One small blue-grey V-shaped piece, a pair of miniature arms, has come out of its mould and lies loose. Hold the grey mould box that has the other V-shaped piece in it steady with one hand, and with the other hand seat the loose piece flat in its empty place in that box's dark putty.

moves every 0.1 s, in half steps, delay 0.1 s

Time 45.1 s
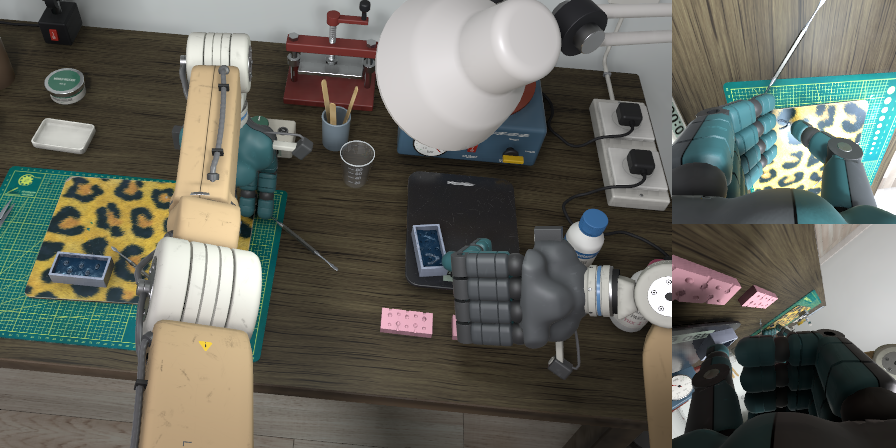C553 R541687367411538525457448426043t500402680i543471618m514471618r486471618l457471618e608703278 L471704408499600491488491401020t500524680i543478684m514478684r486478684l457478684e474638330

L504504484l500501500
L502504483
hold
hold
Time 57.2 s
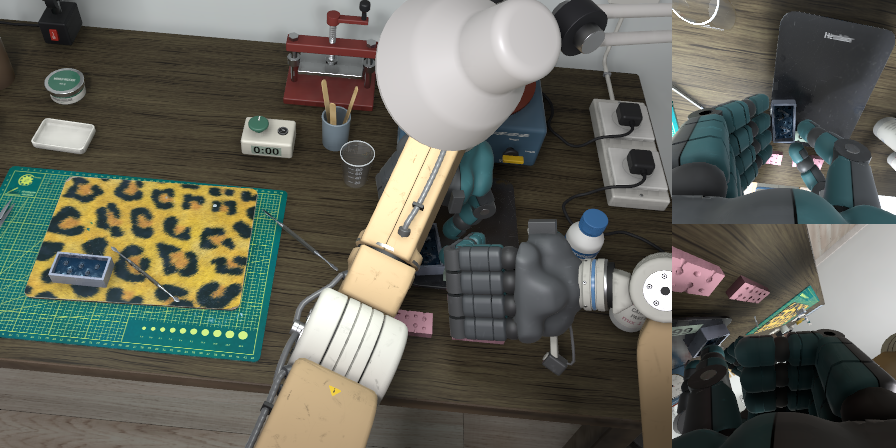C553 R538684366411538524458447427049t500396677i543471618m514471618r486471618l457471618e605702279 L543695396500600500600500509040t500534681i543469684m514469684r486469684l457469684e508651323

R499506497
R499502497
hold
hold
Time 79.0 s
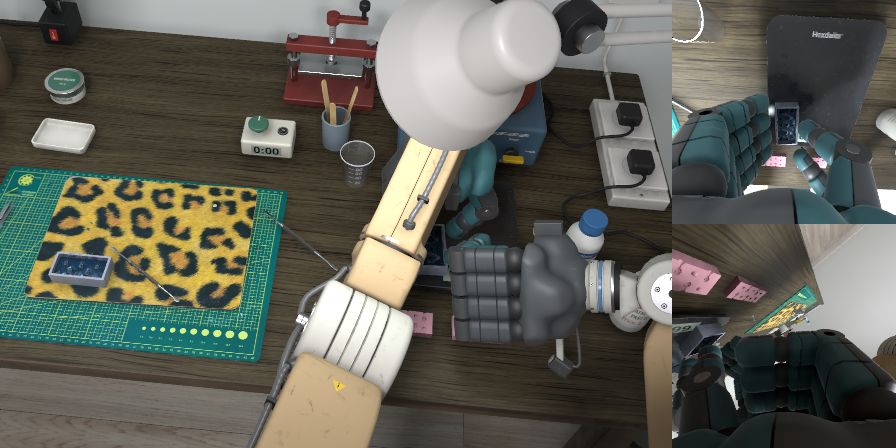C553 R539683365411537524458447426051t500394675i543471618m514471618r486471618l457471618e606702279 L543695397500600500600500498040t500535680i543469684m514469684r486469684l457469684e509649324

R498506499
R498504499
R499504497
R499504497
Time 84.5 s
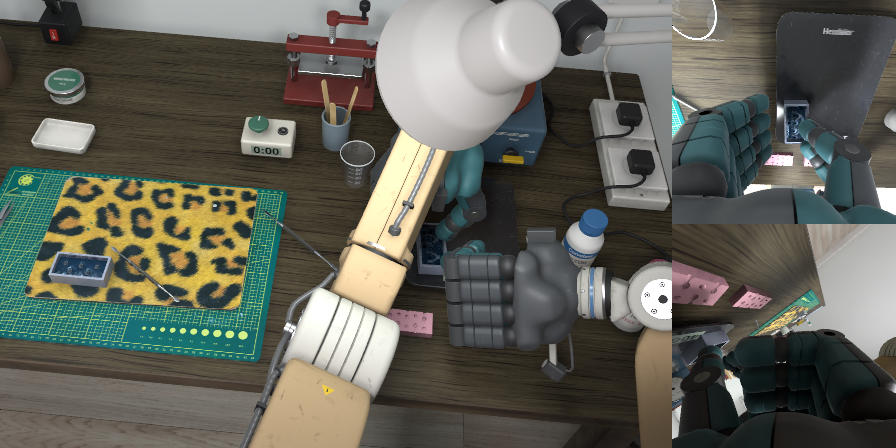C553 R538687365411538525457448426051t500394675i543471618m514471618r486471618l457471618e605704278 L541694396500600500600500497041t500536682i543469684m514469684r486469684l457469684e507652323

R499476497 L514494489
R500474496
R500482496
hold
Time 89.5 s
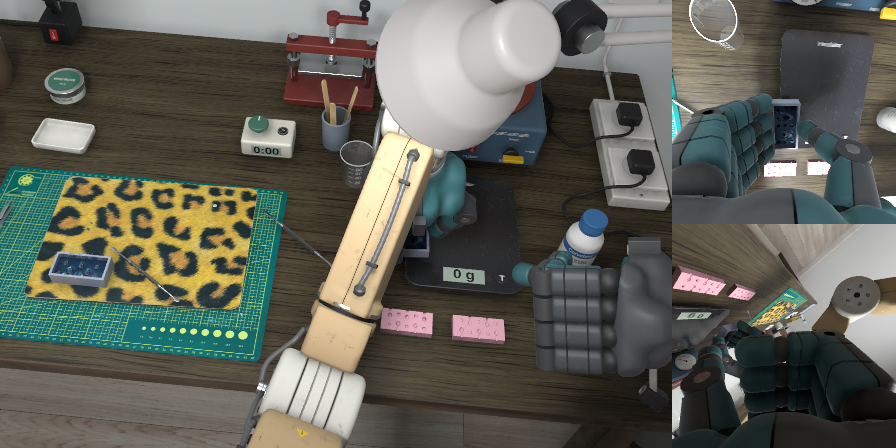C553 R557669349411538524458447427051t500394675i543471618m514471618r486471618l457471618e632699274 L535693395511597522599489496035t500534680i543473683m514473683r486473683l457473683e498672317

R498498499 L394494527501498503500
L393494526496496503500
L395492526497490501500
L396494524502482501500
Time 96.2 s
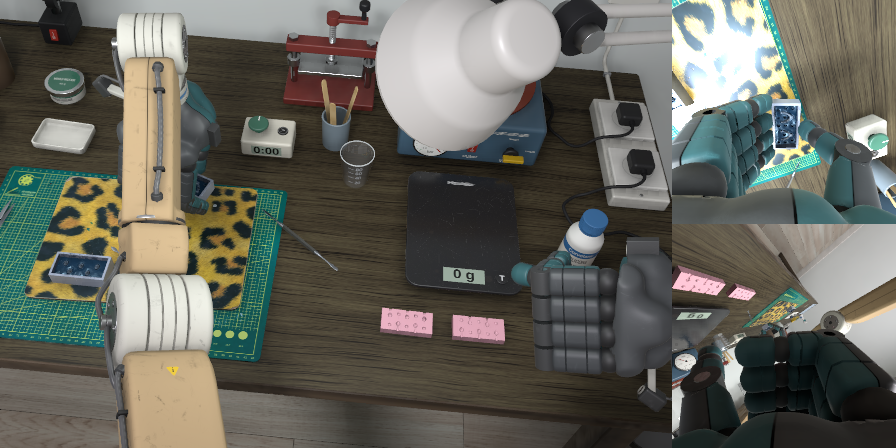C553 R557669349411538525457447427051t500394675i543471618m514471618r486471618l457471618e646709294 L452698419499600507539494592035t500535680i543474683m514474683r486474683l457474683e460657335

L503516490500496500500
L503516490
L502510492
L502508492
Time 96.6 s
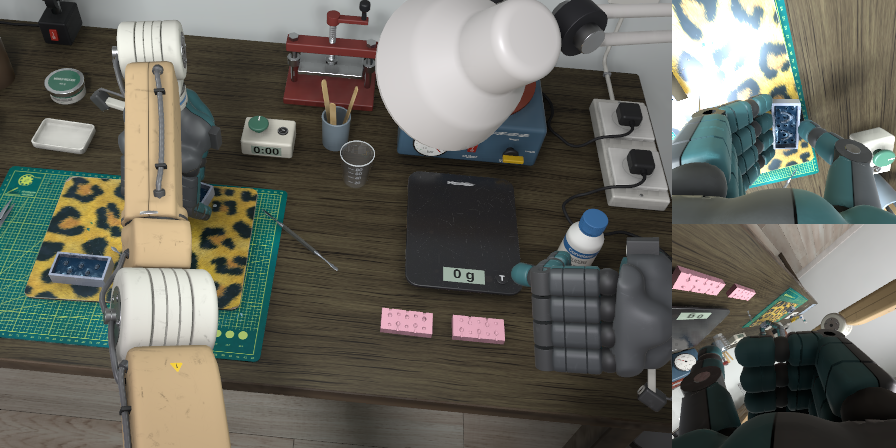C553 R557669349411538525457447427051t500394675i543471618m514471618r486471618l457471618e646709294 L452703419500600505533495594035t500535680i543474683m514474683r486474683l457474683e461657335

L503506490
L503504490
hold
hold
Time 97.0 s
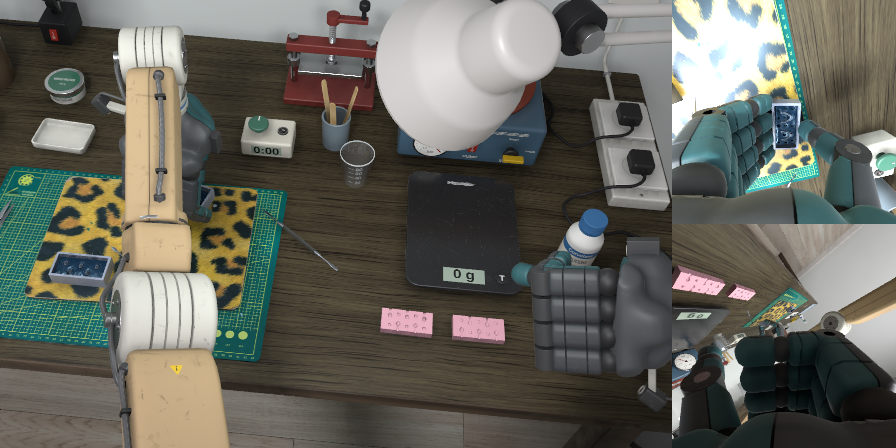C553 R557669349411538525457447427051t500394675i543471618m514471618r486471618l457471618e646709294 L452704419500600505533495594035t500535680i543474683m514474683r486474683l457474683e461658335

L503502490500498500500t500489498i500504499m500504499r500504499l500505498
Lt500495499i500502499m500502499r500502499l500502499
L503502490500500500500t500501500i500499500m500499500r500499500l500499500
Lt500501500i500499500m500499500r500499500l500499500
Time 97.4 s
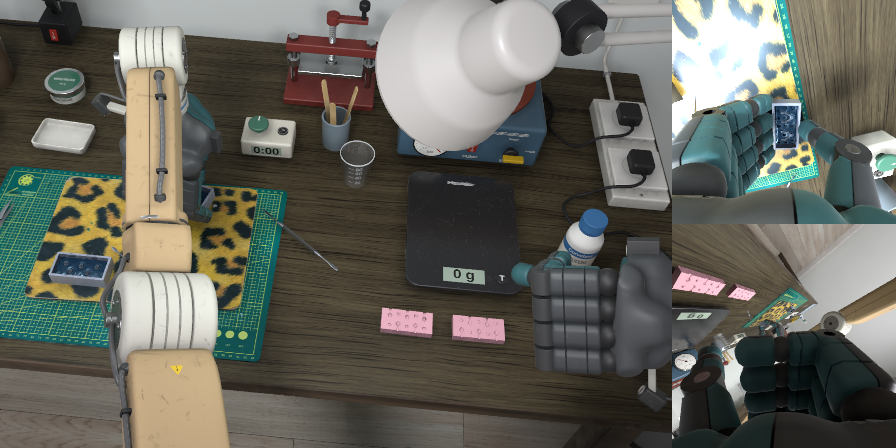C553 R557669349411538525457447427051t500394675i543471618m514471618r486471618l457471618e646709294 L452704419500600505532495595036t500535680i543474683m514474683r486474683l457474683e461658335

Lt500502500i500498500m500498500r500498500l500498500
Lt500502500i500497500m500497500r500497500l500498500
Lt500505500i500495500m500494500r500494500l500494500
Lt500508500i500490500m500490500r500488500l500488500
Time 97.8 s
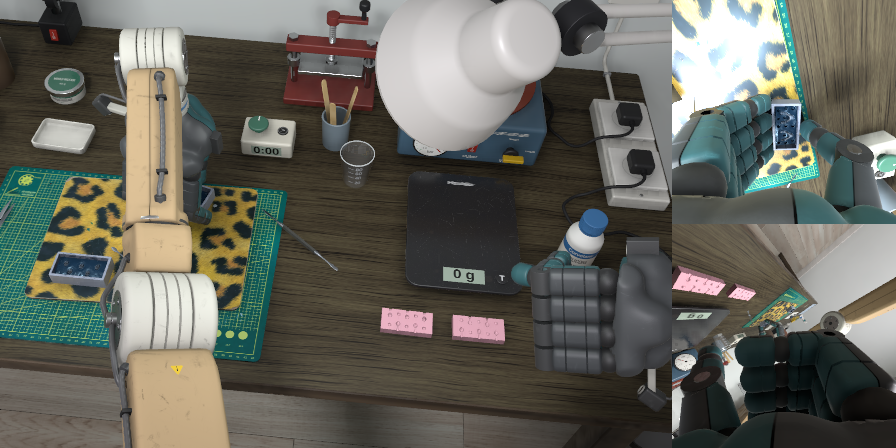C553 R557669349411538525457447427051t500394675i543471618m514471618r486471618l457471618e646709294 L452705419500600505533495594040t500537680i543472683m514472683r486472683l457472683e461658335

Lt500506500r500490500l500487500
Lt500502500r500494500l500488500
Ll500491500
hold
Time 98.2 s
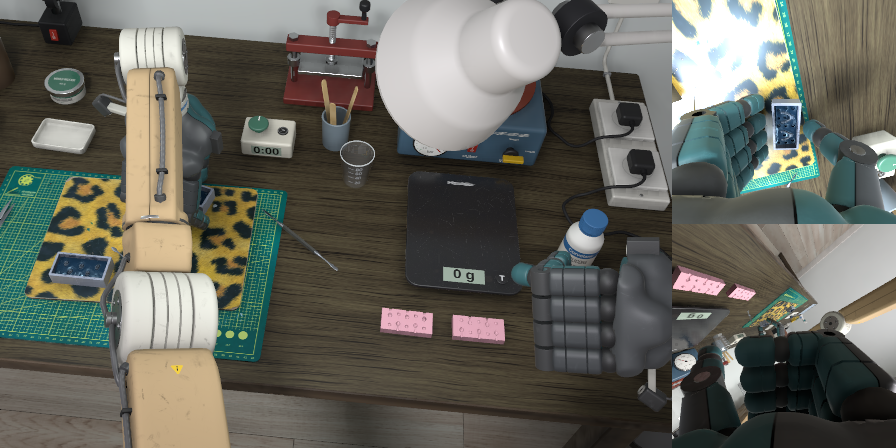C553 R557669349411538525457447427051t500394675i543471618m514471618r486471618l457471618e646709294 L452705419500600505532495594055t500542680i543462683m514462683r486462683l457462683e461658335

Lt500499500l500493501
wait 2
L500476491504500502500t500505500i500495501m500495501r500495501l500488501
L500454491508500502500t500508500i500492500m500492500r500492500l500484500
L501448494516500504500i500494500m500494500r500494500l500491500
L501458494522500505500t500505500l500496500
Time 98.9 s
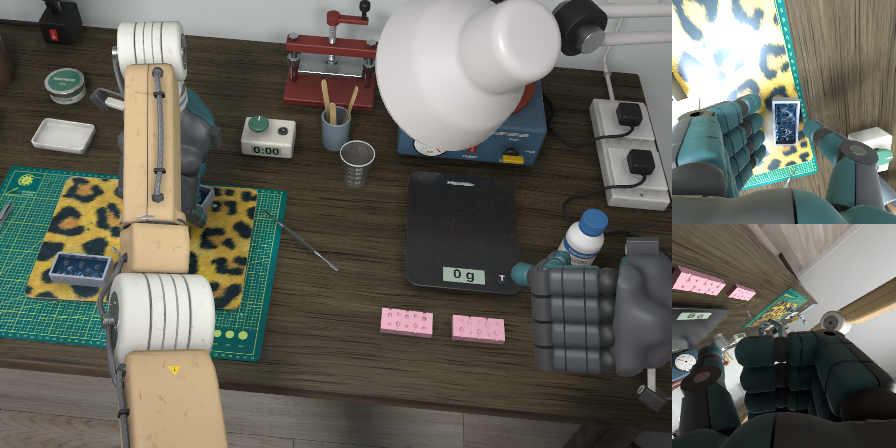C553 R557669349411538525457447427051t500394675i543471618m514471618r486471618l457471618e646709294 L452700419499600507532493594062t500544680i543456684m514456684r486456684l457456684e460659334

L501466494528500503500l500499500
L501470494532500503500l500501500
L501478494525500504500
L502488496513500502500
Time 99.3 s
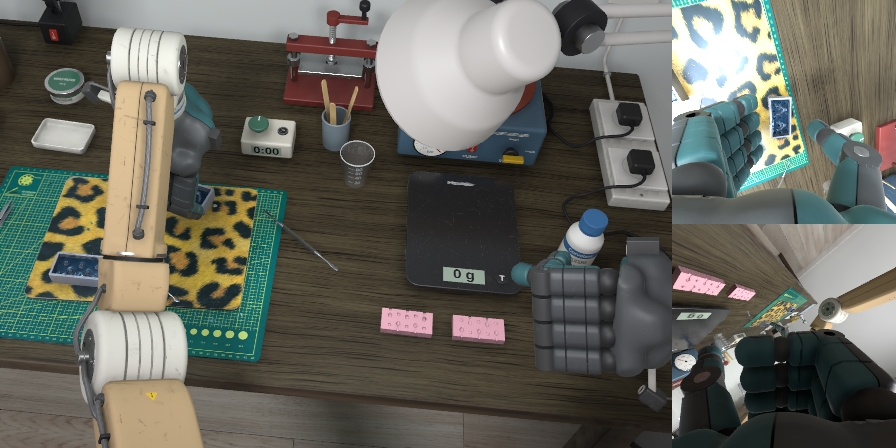C553 R557669349411538525458447427051t500394675i543471618m514471618r486471618l457471618e646709294 L452693418496596527533476591070t500549680i543453683m514453683r486453683l457453683e450673329

L501492498503500499500
hold
L502496496
hold
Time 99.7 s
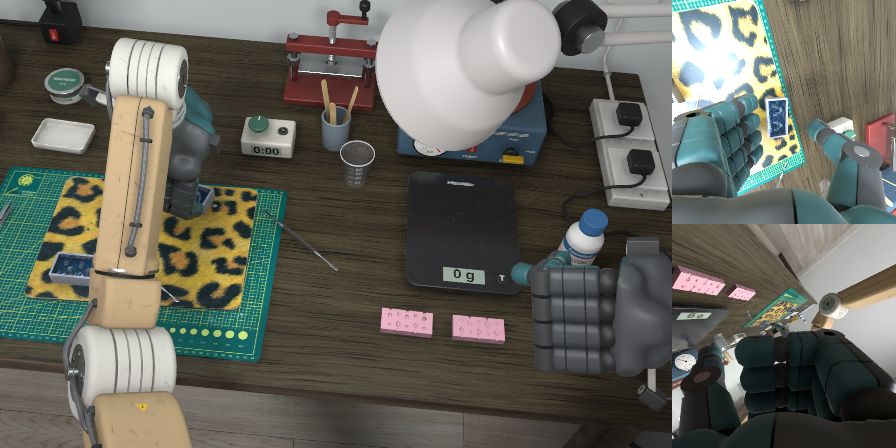C553 R557669349411538525457447427051t500394675i543471618m514471618r486471618l457471618e646709294 L452692418495595532533471590070t500549680i543454683m514454683r486454683l457454683e448675328

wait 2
L502498496
hold
L502496496
hold
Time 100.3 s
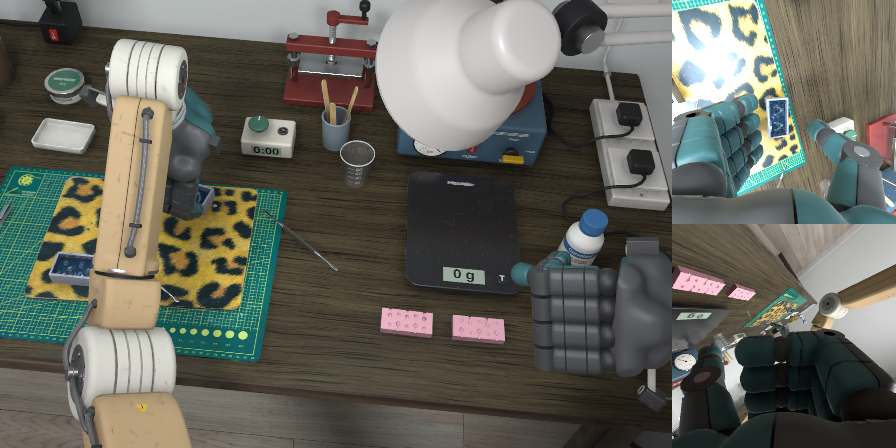C553 R557669349411538525457447427051t500394675i543471618m514471618r486471618l457471618e646709294 L452692418495595532533471590070t500549680i543454683m514454683r486454683l457454683e448675328

hold
hold
hold
hold
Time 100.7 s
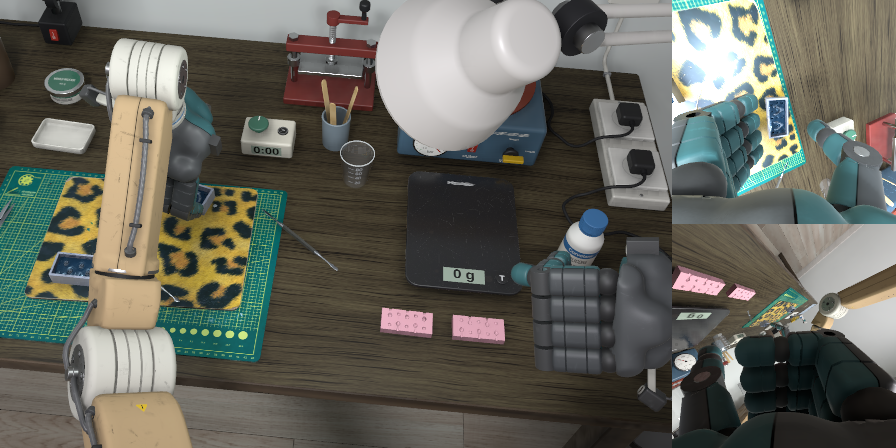C553 R557669349411538525457447427051t500394675i543471618m514471618r486471618l457471618e646709294 L452692418495595532533471590070t500549680i543454683m514454683r486454683l457454683e448675328

hold
hold
hold
hold
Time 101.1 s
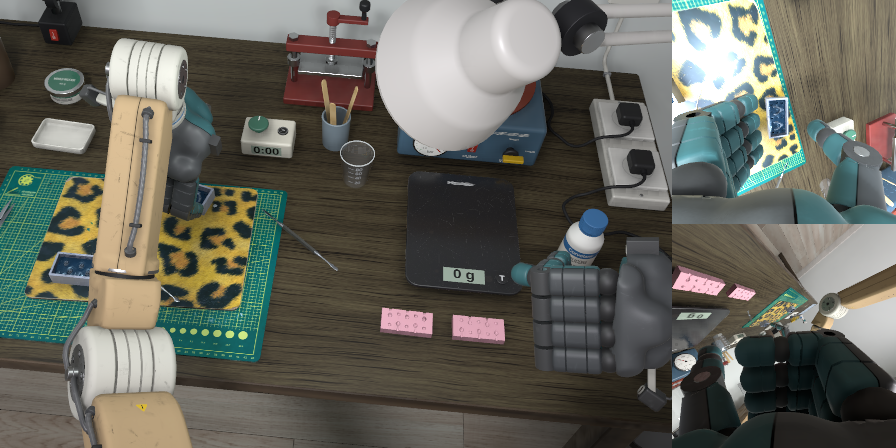C553 R557669349411538525457447427051t500394675i543471618m514471618r486471618l457471618e646709294 L452692418495595532533471590070t500549680i543454683m514454683r486454683l457454683e448675328

done
